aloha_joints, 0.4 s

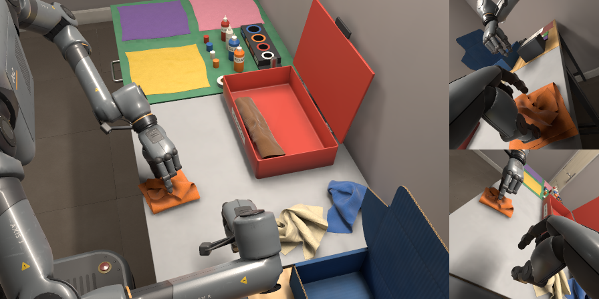R joints 12 61 -15 84 -76 77 96, 485 -298 108, 2 8 -100, 13 99 8, 20, tips 17 21 124, 26 71 125, 6 44 75, -13 41 66. L joints 22 51 -72 124 21 -26 18, 381 -43 40, 12 -30 -95, -34 88 -33, 42, tips 17 -6 124, 27 -86 125, 6 -44 75, -13 -40 67. Torso joints 691. Base. Camera 300 -844 971, 20 67 -72, 96 -28 1
[0.392, 0.886, -1.248, 2.164, 0.368, -0.447, 0.311, 0.44, 0.017, -0.006, 0.124, 0.027, -0.086, 0.125, 0.006, -0.044, 0.075, -0.013, -0.040, 0.067, 0.203, 1.062, -0.264, 1.460, -1.331, 1.350, 1.672, 0.20, 0.017, 0.021, 0.124, 0.026, 0.071, 0.125, 0.006, 0.044, 0.075, -0.013, 0.041, 0.066, 0.691, 0.000, 0.000, 0.000]

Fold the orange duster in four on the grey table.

[0.473, 0.900, -1.278, 2.200, 0.434, -0.585, 0.332, 0.44, 0.017, -0.007, 0.124, 0.027, -0.086, 0.126, 0.006, -0.044, 0.075, -0.013, -0.040, 0.067, 0.203, 1.061, -0.264, 1.460, -1.331, 1.350, 1.672, 0.21, 0.017, 0.022, 0.124, 0.026, 0.071, 0.125, 0.006, 0.043, 0.074, -0.013, 0.041, 0.067, 0.691, 0.000, 0.000, 0.000]
